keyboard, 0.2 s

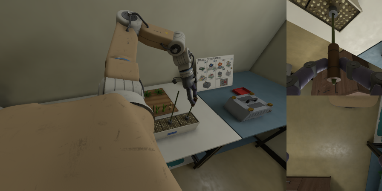R 379 309 -185, 0 100 0, -23 0 97, 126, tips 0 -74 146, 0 74 147. L 271 376 400, 41 87 -29, 58 0 82, 11, tips 0 13 146, 0 -14 146. Base. Head 77 40. Camera 616, 0 65 76, 100 0 0

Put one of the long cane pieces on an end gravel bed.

L> f35 x11
